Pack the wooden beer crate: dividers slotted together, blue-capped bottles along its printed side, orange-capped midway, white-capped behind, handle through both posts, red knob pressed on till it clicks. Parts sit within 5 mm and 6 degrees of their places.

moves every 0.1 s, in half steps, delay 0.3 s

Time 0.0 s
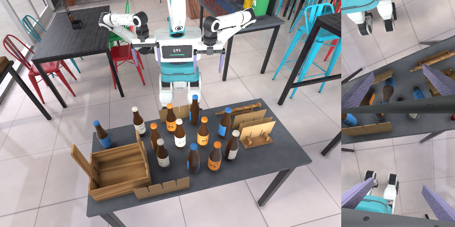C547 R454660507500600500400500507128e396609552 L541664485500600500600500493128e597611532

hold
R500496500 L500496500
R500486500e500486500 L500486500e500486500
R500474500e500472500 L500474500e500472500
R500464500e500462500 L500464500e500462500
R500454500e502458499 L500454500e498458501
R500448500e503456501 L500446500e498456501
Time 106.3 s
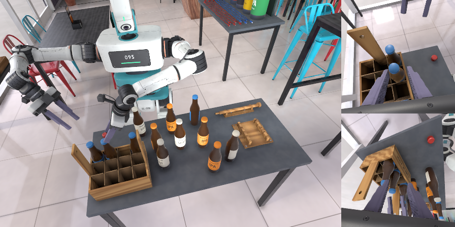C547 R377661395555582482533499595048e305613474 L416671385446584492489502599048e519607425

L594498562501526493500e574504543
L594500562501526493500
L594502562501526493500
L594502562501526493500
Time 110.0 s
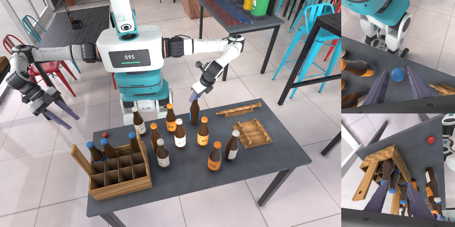C547 R377661395555582482533499595048e305613474 L519683451473591532576499565048e576628493

L500496500
L498472501
L492444502500498500500
L464430509498494501500
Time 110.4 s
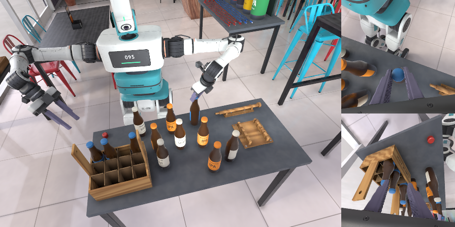C547 R377661395555582482533499595048e305613474 L519683451473591532576500565029e576628493

L434428516498492501500
L416436520500490500500
L409444519500488500500
L405446517500488500500e487454444
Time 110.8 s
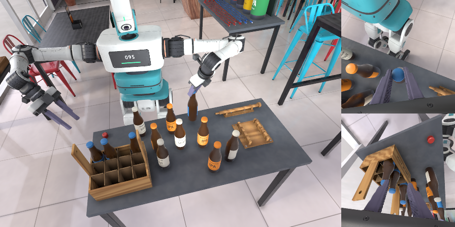C547 R377661395555582482533499595048e305613474 L514671452472591531574500568029e576627491

L403444513500486500500e480442438
L403442509498484501500e473438438
L404442502498484501500e462432434
L405440494498486501500e453426434
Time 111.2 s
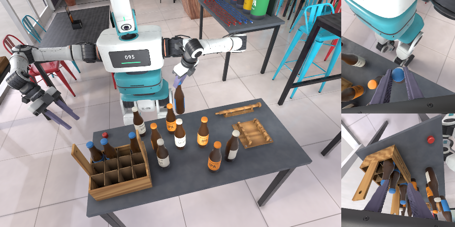C547 R377661395555582482533499595048e305613474 L494659456471591528568499574029e574620480

L407438489500484500500e447426440
L410436481499484503500e440430448
L410434474499484503500e436434454
R500500500 L416432467499482503500e433438460
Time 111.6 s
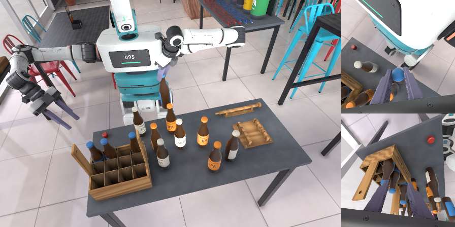C547 R377661395555582482533499595048e305613474 L474647457469592524559499581029e565604466

L418432459498482501500e432442467
L423436450498482501500e433448474
L428442442499482503500e434458475
L432458429499480503500e437470474
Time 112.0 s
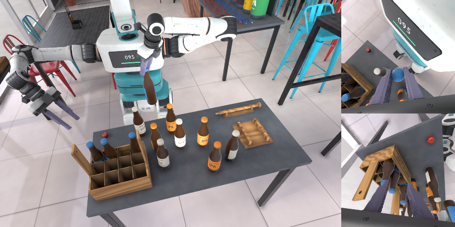C547 R377661395555582482533499595048e305613474 L455633451466592520548499588029e551589455

L435476416499480503500e436480472
L442490408499480503500e440490470
L452498401497482504500e444498470
L461500397499482503500e449504470
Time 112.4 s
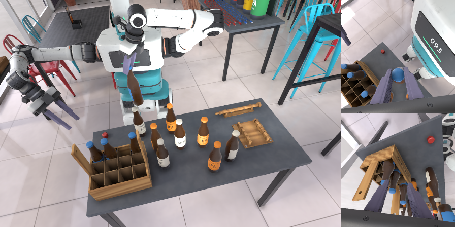C547 R377661395555582482533499595048e305613474 L439623437464592515536499593029e535580449

L469502395499482503500e448510468
L475506394499484503500e449514470
L480510394499486503500
L485522395499486503500
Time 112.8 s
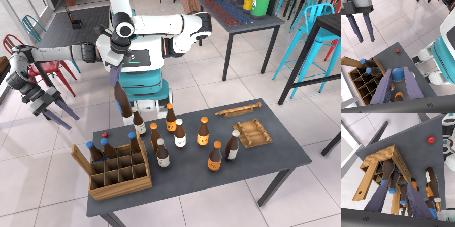C547 R377661395555582482533499595048e305613474 L428622415461591510522499597029e522579442

L490538402498486501500
L497564428498490501500
L500582455498494501500
L503582479e514530484
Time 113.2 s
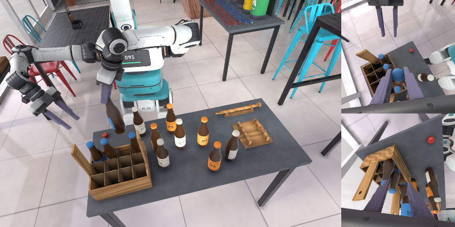C547 R377661395555582482533499595048e305613474 L424627393459591506512499599029e510584434

L504572494e514524488
L501552502e512520492
L502536504e506514495
L501516502e504504498
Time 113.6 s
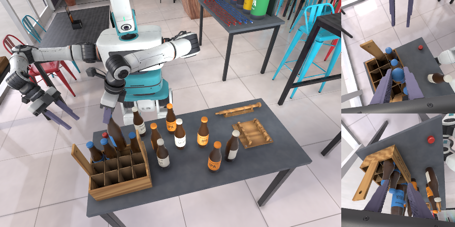C547 R377661395555582482533499595048e305613474 L423644383458591503508500600029e509591429

Le502502499
hold
hold
L502510499501500502500
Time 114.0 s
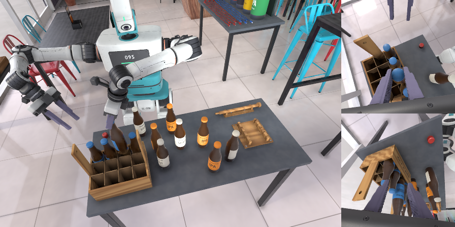C547 R377661395555582482533499595048e305613474 L423651384458591503508500600029e511594428

L502526499
L503540501
L503550501
L503566501e507524492
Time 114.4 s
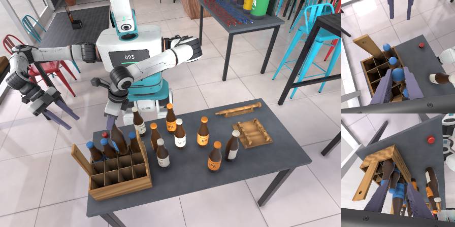C547 R377661395555582482533499595048e305613474 L423653384458591504508500600029e511595427

L503576501e504528489
L503572501e501530488
L501560502e500526491
L501544502e499518494
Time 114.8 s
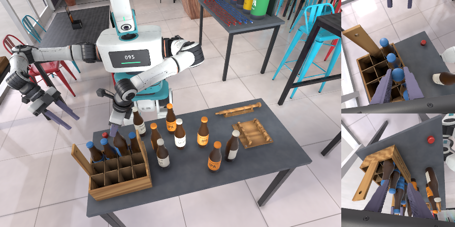C547 R377661395555582482533499595048e305613474 L424667384457590504508500600029e513600426

L501530502e500514496
L500514500e498508496
Le499502498
L501498502
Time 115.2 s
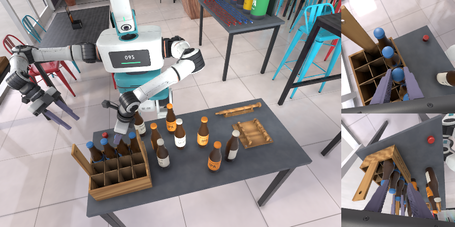C547 R377661395555582482533499595048e305613474 L424680384458590504508500600029e513606424

hold
L500502500501500502519
hold
hold
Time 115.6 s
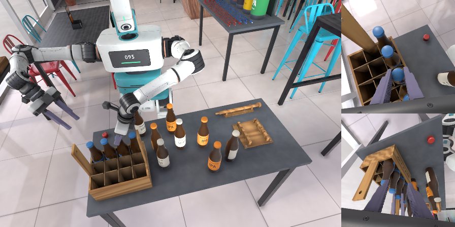C547 R377661395555582482533499595048e305613474 L424681384458591504508500600029e513607423

hold
R504500503 L501496502
R525502510500496500500 L501470502
R551502517500492500500 L505444502
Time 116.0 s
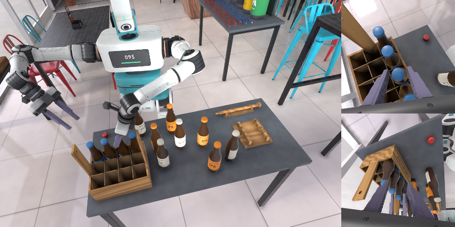C547 R377661395555582482533499595048e305613474 L424681384457590504508499600048e514607423

R574504525501490497500 L525426505499496498500
R591506532500488496500 L548418511501492497500
R597506536500486496500 L568420515502490499500e555454537
R599506535501486497500e523474461 L578428516502490499500
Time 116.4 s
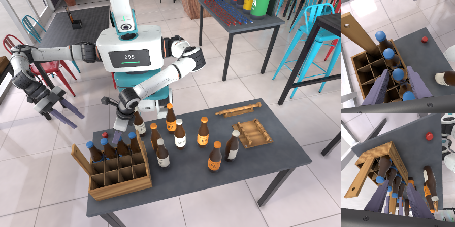C547 R384661398556582484529499596048e306612472 L425673384457590504507499600048e514605424

R599508535500486496500e530470458 L586442519501488497500
R596506534500486496500 L592456523501486497500
R596506534500488496500 L599480523502486499500
R599506535500488496500 L603502522500486500500
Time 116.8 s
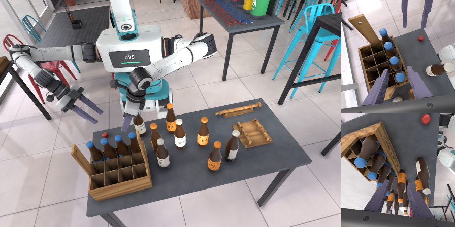C547 R406663405559580490519498598048e310608464 L440656387458591500499499600048e526595432

R599506535499486494500 L604518523501486497500e579514558
R597508536499486494500 L602522524501486497500e572518562
R596506534499488494500 L601522523502486499500e568526564
R596506534499488494500 L604524523502484499500
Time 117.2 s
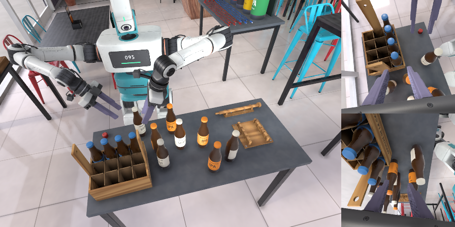C547 R427664413562579496509498600048e319602453 L462653392458591495488500599048e544594444

R596506534499488494500 L604524523501484497500
R596506534499486494500e578486454 L602524524499486498500
R598506533499486494500e584486457 L601524523500486500500
R598506533499488494500e587492463 L602524524502484499500
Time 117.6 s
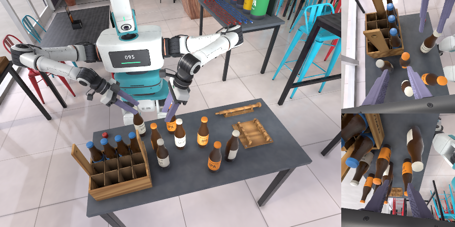C547 R448666421565576502499498600048e333597441 L485658397460591490476500597048e560600458

R595506532499488494500e585498468 L601524523502484499500
R591506532501488493500e585502473 L599522522500486500500
R580504529499490494500e572504479 L589522520500488500500
R565504523499492494500e560506485 L572524517502490499500
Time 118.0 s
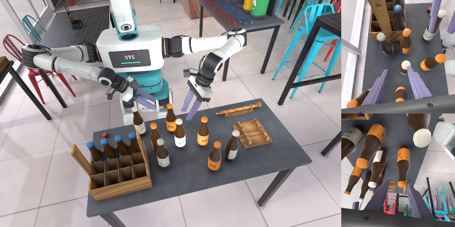C547 R470668428567574509489499599048e351595432 L507663402461591485465500594048e571612474

R543510514e540508491 L541528510501494497500
R523514506498498496500 L517530503
R508510503 L503520501
hold
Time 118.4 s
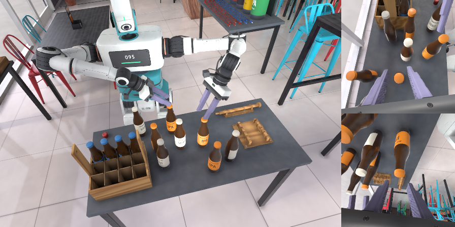C547 R486669434569571514481499598048e368596427 L525668406461590482457500590048e575623487

R500500500
hold
hold
hold
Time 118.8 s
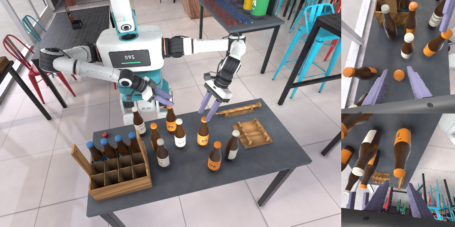C547 R488671435570570514481500598048e371596426 L526672407462591482457500590048e575625489

R500516500
R500532500
R500538500
R499536498
R499532498
R500526500
